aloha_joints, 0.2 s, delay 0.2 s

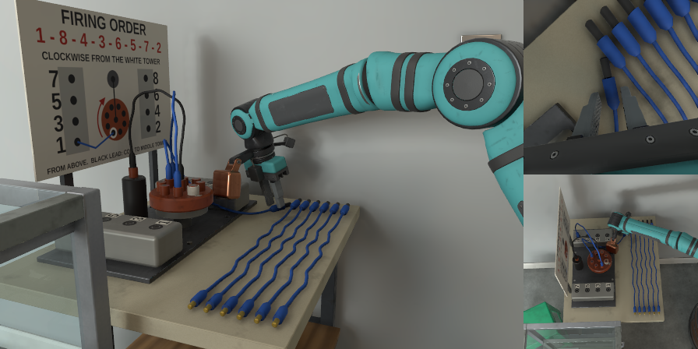R joints 48 29 75 -16 80 -90, 594 -681 826, -25 -13 -96, -71 70 9, 29. Camera 571 387 1142, 5 -97 -22, -100 -5 0
[0.836, 0.513, 1.304, -0.284, 1.397, -1.579, 0.26]

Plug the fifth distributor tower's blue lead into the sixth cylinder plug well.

[0.836, 0.514, 1.317, -0.284, 1.384, -1.575, 0.26]
